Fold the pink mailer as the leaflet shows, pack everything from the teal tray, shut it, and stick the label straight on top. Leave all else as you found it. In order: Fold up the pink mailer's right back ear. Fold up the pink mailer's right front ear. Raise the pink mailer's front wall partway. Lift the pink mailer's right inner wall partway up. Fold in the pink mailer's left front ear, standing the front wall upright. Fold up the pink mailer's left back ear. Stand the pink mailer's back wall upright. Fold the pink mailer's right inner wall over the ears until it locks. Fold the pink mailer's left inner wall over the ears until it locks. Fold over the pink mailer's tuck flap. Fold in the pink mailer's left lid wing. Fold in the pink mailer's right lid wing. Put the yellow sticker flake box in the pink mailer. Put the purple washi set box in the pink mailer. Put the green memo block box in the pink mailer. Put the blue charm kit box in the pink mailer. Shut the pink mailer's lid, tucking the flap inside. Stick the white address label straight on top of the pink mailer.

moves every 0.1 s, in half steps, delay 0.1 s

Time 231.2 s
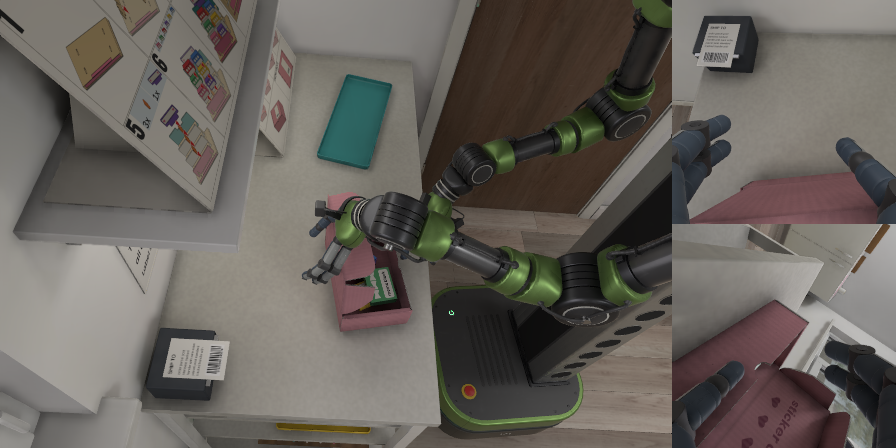C556 R561734388465534413547426452068t500457645i512542646m488542647e669682456 L503703369443582490500512599090t500554646i512447647m488447647e617680343

hold
R490504497500502498500t500501500i500499500m500499500 L518494502
R480506494 L536492503502500500500
R480506494498500498500 L562496508506506499500
R488502495498500498500m500499500 L575506509512512497500
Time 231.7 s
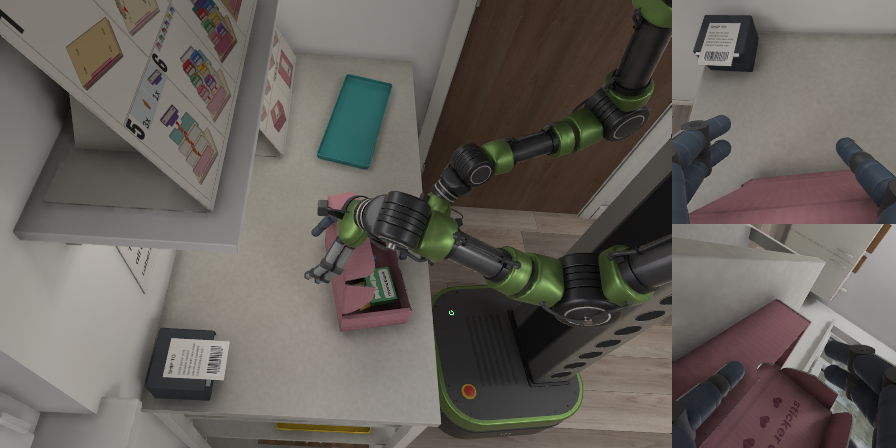C556 R560734388465534413547426452068t500457645i512542646m488542647e667683455 L505703369443582490500512599090t500554646i512447647m488447647e619680343

L577524509522520496500
L569542509529528495500
Rt500500501 L556562505533532493500
L542578504533536493500
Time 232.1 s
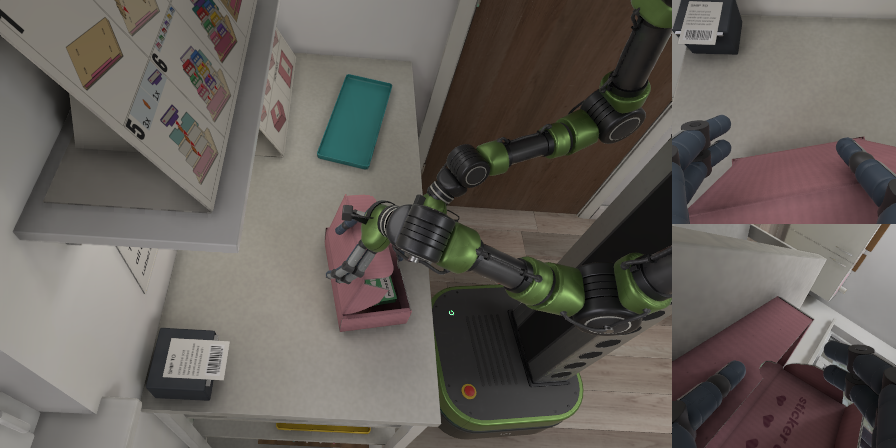C556 R558735387465534413546425452066t500458645i512542646m488541647e666683455 L517706371444583503509502600090t500554646i512447647m488447647e628683340

L522586504529536491500
L506586503521534490500
Rt500499500 L486580503511532487500
L478574500505530486500
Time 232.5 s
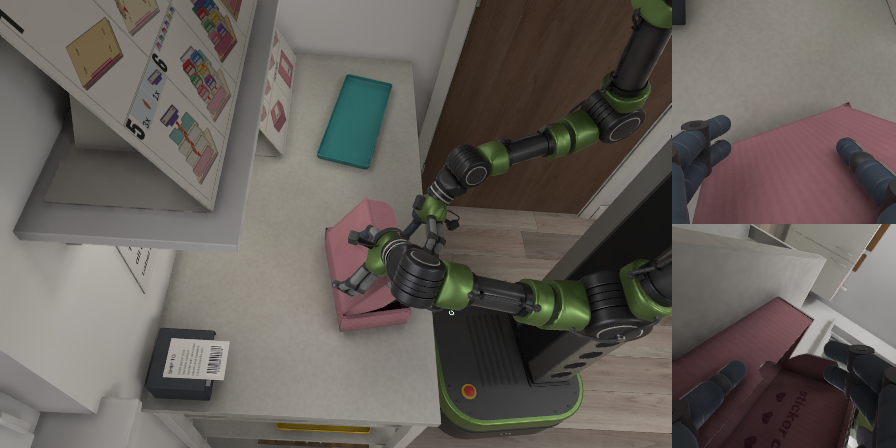C556 R558735387465534413546425452066t500458646i512542646m488541647e666683455 L522719372451583527528485595090t500554646i512447647m488447647e630684337

L476560500505524490500
L482548498509514495500
L492538499520506502500t500499500
Rt500499499 L502532500528502505500
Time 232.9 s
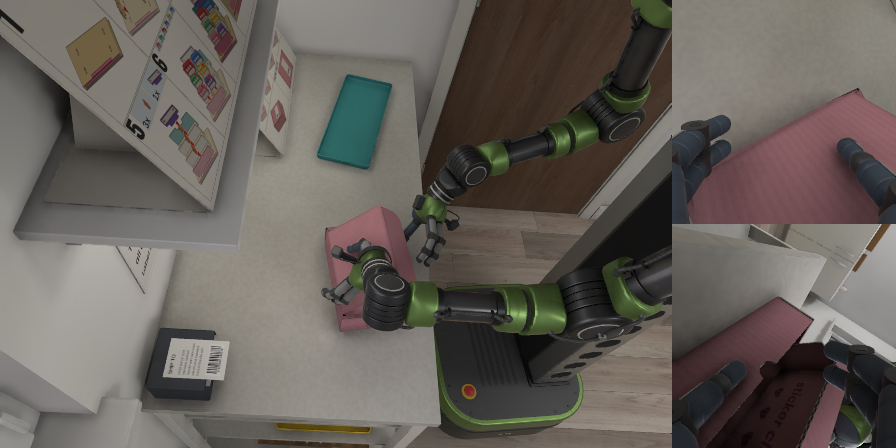C556 R558735387465534413546425452066t500459646i512542646m488541647e666683455 L518729372461584538539479589091t500555645i512447647m488447647e619681336

L504522500524500506500
Rt500499499 Lt500498500
Rt500499500 L502506500
hold
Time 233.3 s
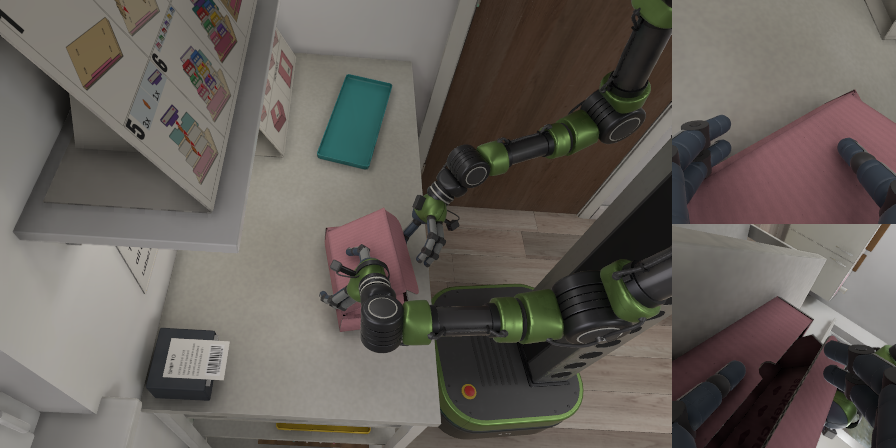C556 R558735387465534413546425452066t500458645i512542646m488541647e666683455 L518733373459577549541467585091t500555645i512447647m488447647e618680335

Lt500497500
hold
Lt500497501
R498500500499502494500t500499501
R494502497494506483500 Lt500496501
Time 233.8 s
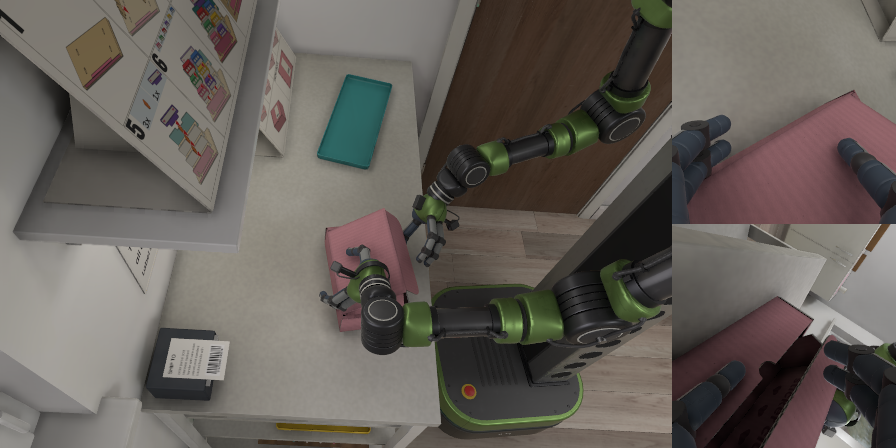C556 R558735387465534413546425452066t500458645i512542646m488541647e666683455 L518733373459577550541467585091t500555645i512447647m488447647e618680335

R492504495489512473500
R489504491485514466500 L500502502
R489506491485514464500
R489512489486514462500 Lt500496501
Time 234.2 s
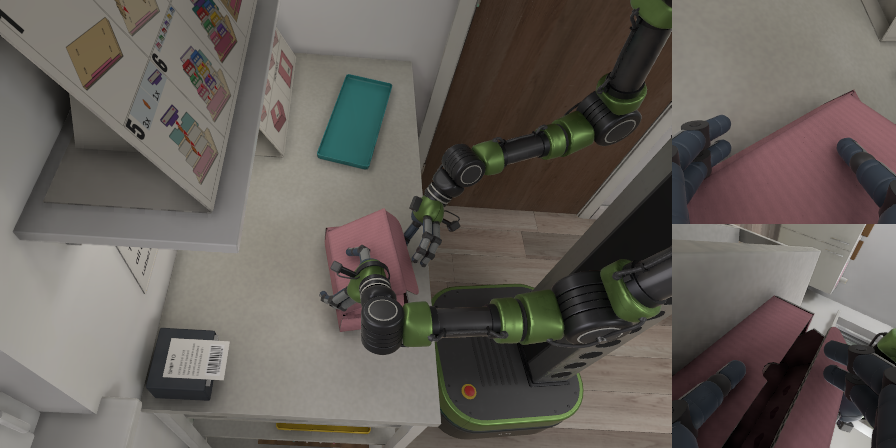C556 R557735387465534413531417455066t500458646i512542646m488541647e663684454 L518733373459577550541467585091t500555645i512447647m488447647e618680335

R489516489485514464500 L502502500496500502500
R491518489485514464500 L502502500496502502500
R491516489485512464500 L502502500494502501500
R491514491487512467500 L504504500494502501500
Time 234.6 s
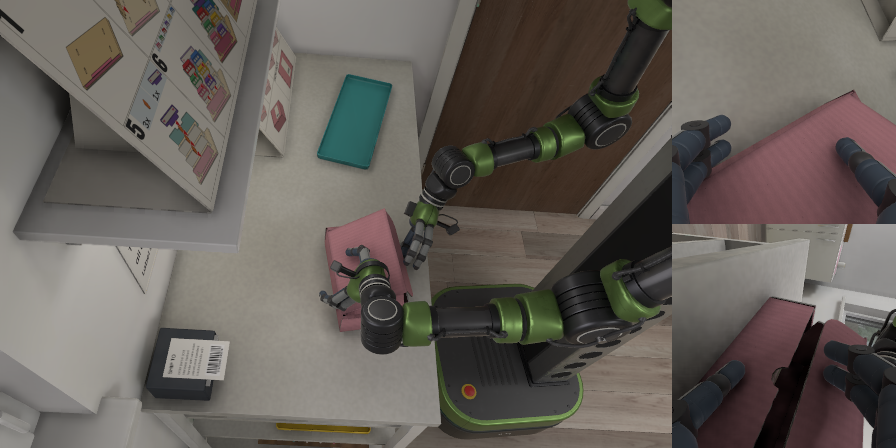C556 R555738385465534413510409460067t500457646i512542646m488541647e658685452 L518733373459577550541467585090t500554646i512447647m488447647e618680335

R491512493491510473500t500501499 L504504500494502501500
R494506495494508481500
Rm500499500
Lt500497500
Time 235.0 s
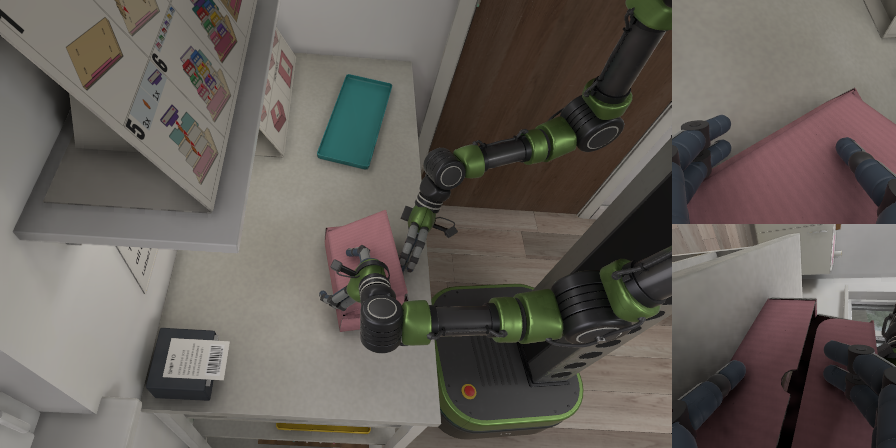C556 R554740384465534413495406465066t500458645i512542646m488541647e654686450 L518733373459577549542468585090t500554646i512447647m488447647e618680335

R500498500500500500500
L502502500
hold
R500500500 L504502500494502501500
R502502502 L504504502492502503500
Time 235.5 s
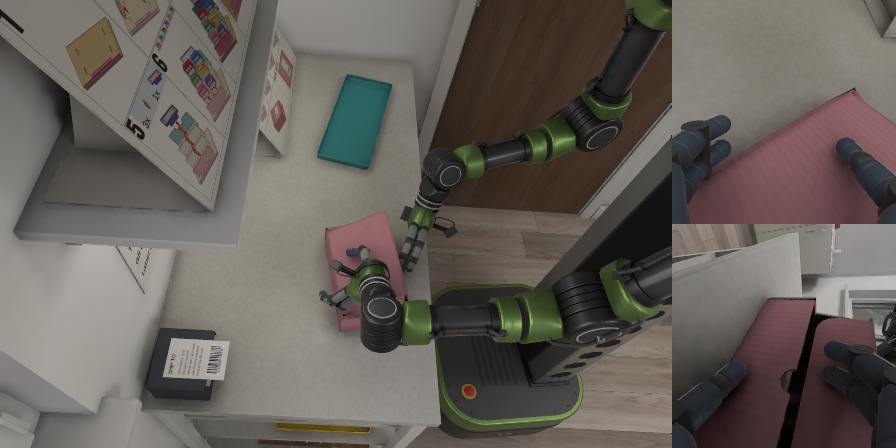C556 R554740384465534413495406465066t500458645i512542646m488541647e653686450 L518733373459577549542469585090t500554645i512447647m488447647e618680335

R502502502502498504500 L506504503489504505500
R504502504503496510500 L506506503489506505500
R506502505507494515500m500501500 L506508503487506505500
R507500507506492517500m500502500 L506510503485506505500
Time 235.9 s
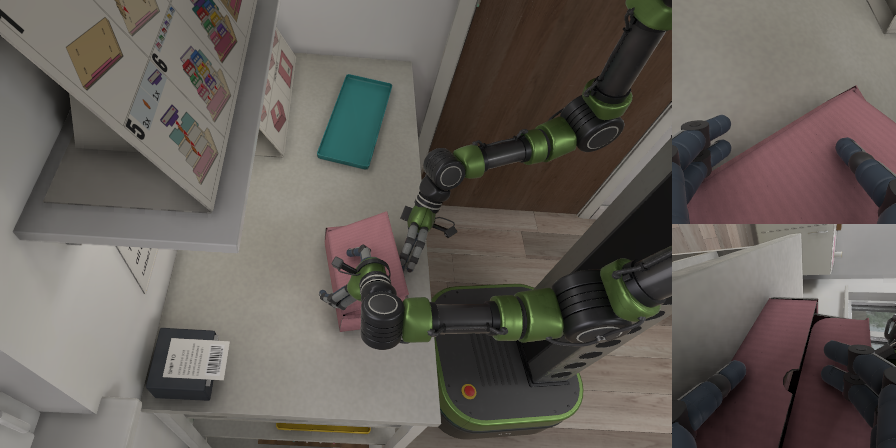C556 R554740384465534413498407464065t500458645i512542646m488539646e654686450 L518733373459578547544472585090t500554645i512447647m488447647e618680335

R513496507505494513500 L506510503483508506500
R521492512m500503500 L506512503481510508500
R531488517 L506512503481510508500
R538486520 L506510503481508508500
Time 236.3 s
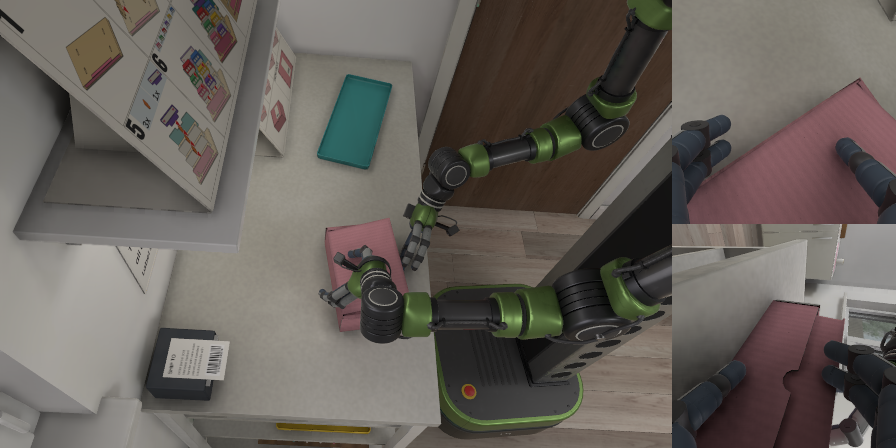C556 R556740386466534413505408462066t500458645i512542646m488541646e657685451 L518735374458580543549480585090t500554645i512447647m488447647e618680336

R544484522m500500501 L506506503483506508500
R544486522m500499500 L506508501485504507500t500498501
R533490515m500499500 L506508501
R517494508 L506508499492502503500
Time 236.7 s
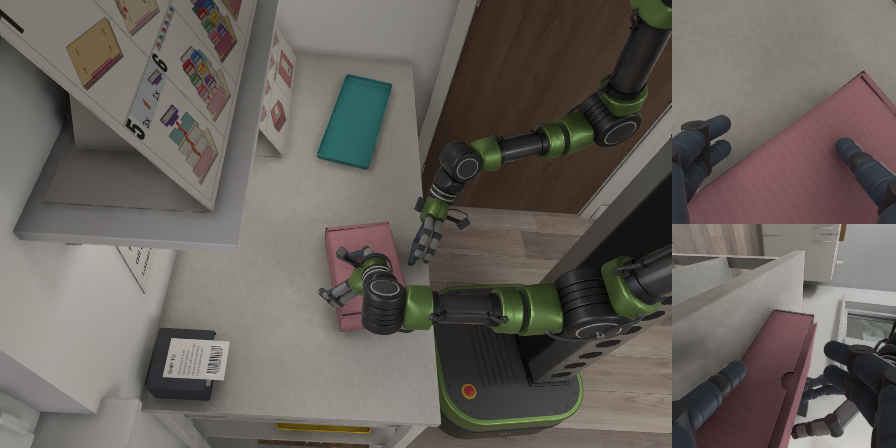C556 R563737389466534413505408462066t500458645i512542646m488541647e664684452 L518735374456581539552488585089t500553646i512447647m488447647e619681337

Lt500499500
hold
hold
R500460500 L504480500t500499500
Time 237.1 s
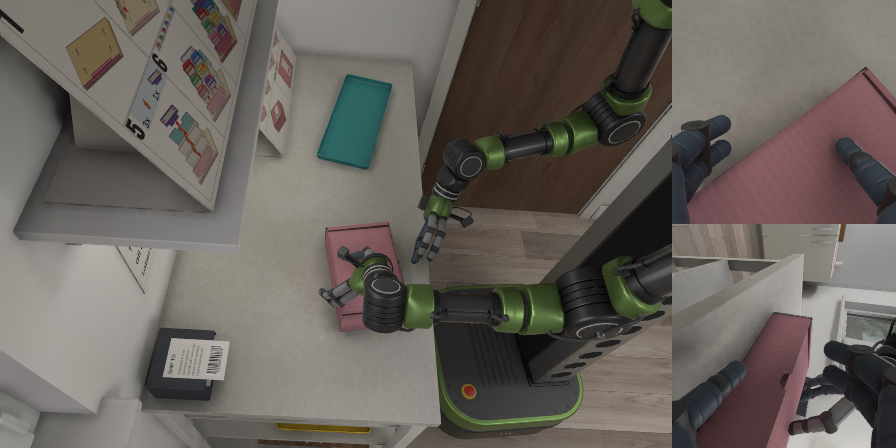C556 R564737390466534413505408462066t500458645i512542646m488541647e666683453 L519736374456582538552489585089t500553646i512447647m488447647e620681337

R500422498 L502460496494502503500
R500388500 L487450485489506513500t500501500
R504384500 L473458467480512522500
R506414501 L460470454475516530500
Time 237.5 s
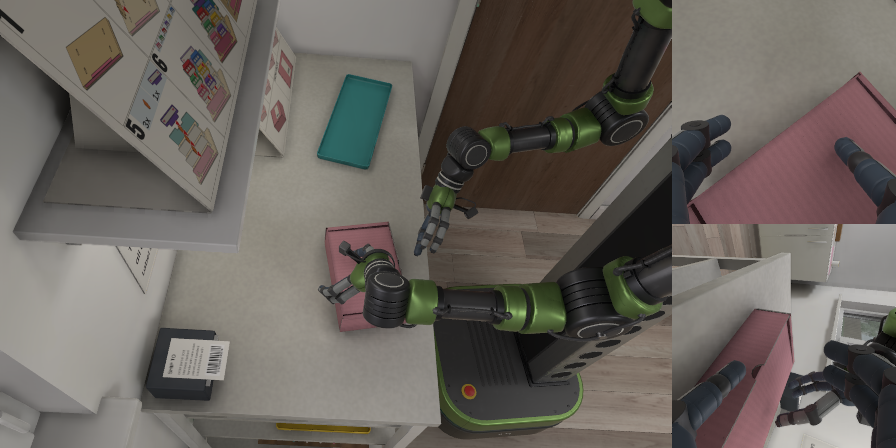C556 R564725390466534413505408462066t500458645i512542646m488541647e667683453 L518731373454581535554494584089t500553646i512447647m488447647e620681337

R504452500 L455476445471518533500
L451478443470518535500
L451478441470518535500
L451478441470516535500
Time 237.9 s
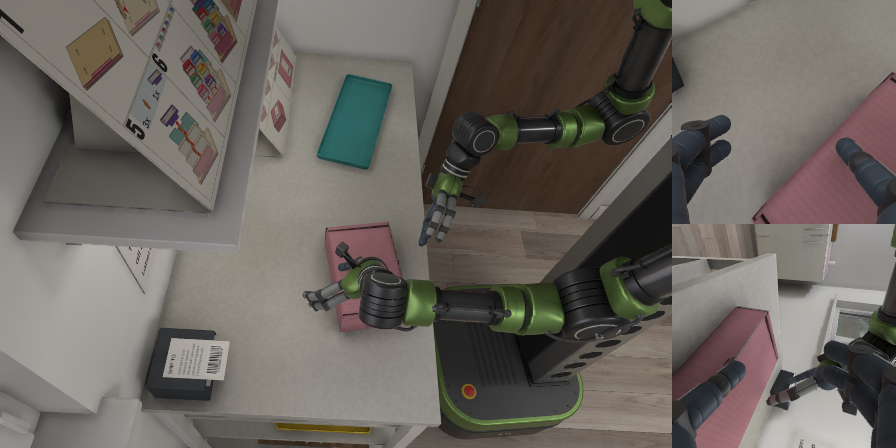C556 R564717390466535413505408462066t500458645i512542646m488541647e668683453 L510727364443577528561517577090t500554646i512447647m488447647e618680336

L451480441470516535500
L453480441470516535500
L453480443470518535500
L453480443470518535500
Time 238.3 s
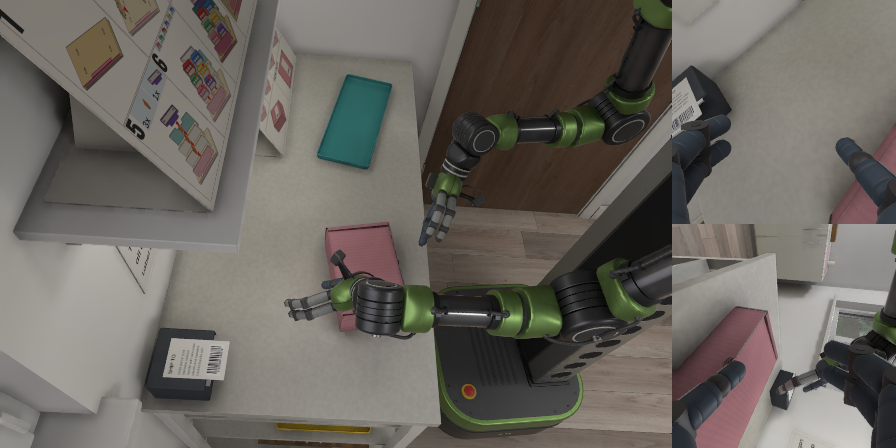C556 R564717390466534413505408462066t500458645i512542646m488541647e668683453 L502723354431569522562541567090t500554646i512447647m488447647e616679335

L453480443470518535500
L455482445470516535500
L457482448470516535500
L459482450470516535500
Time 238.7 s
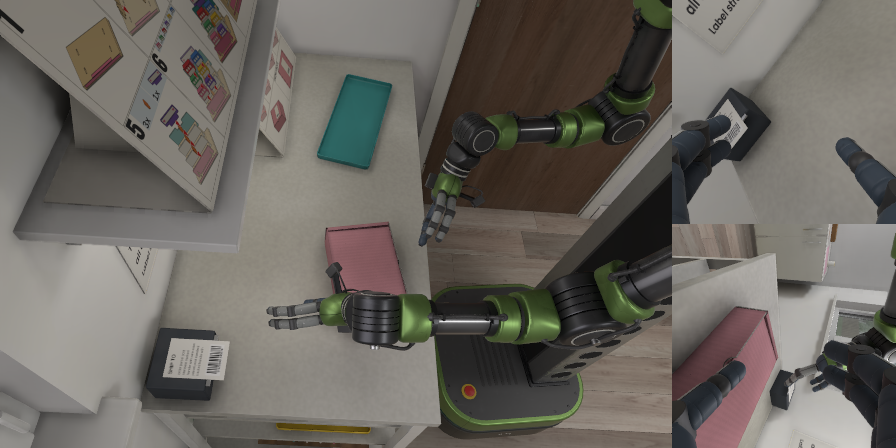C556 R564717390466534413505408462066t500458645i512542646m488541647e668683453 L494720345420557520558563552090t500554646i512447647m488447647e614678333

L458482452470518535500
L460484454470518535500
L460484456470518535500
L464484458470518535500
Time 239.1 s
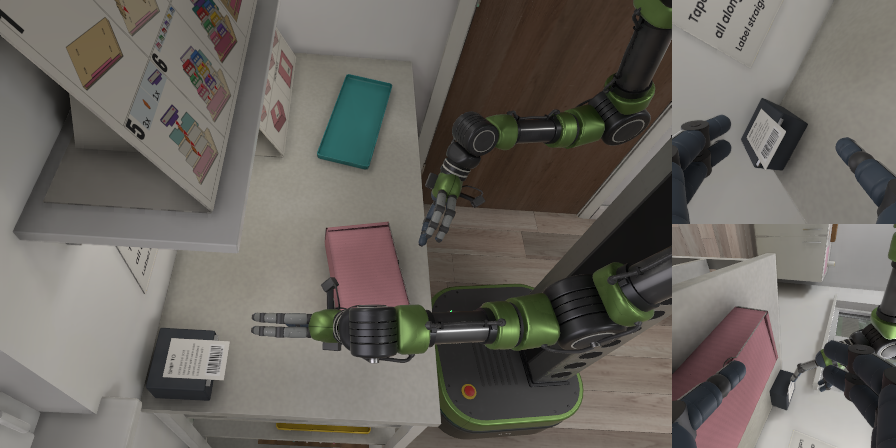C556 R564717390466534413505408462066t500458645i512542646m488541647e668683453 L487717337412544520548580535090t500554646i512447647m488447647e613678332

L463484462470518535500
L467484463470518535500
L467486465471516533500
L469486465471516533500
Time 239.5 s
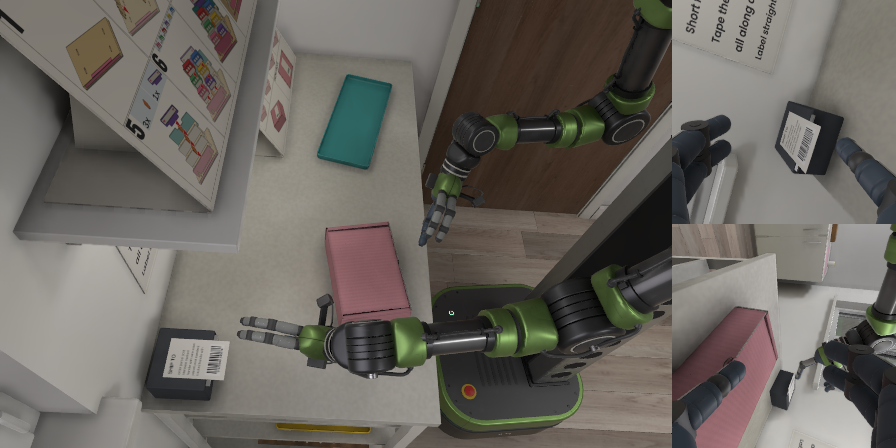C556 R564717390466534413505408462066t500458645i512542646m488541647e668683453 L480715331407530523534593516090t500554646i512447647m488447647e611677330

L471488467471514533500
L482490476480510524500
L491494487
L498496496495502506500
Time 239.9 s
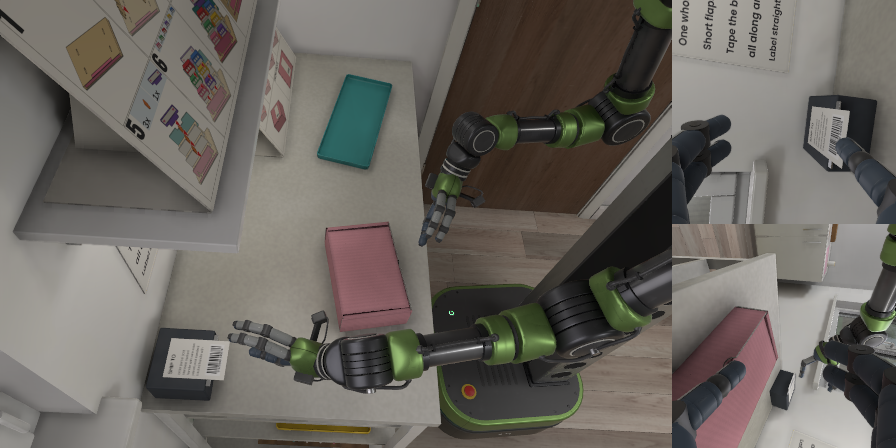C556 R564717390466534413505408462066t500458645i512542646m488541647e668683453 L476713326405518527519598501090t500554646i512447647m488447647e610676328

hold
hold
hold
R502504500 L502504502
R502518500e498518500 L502516500e498518500
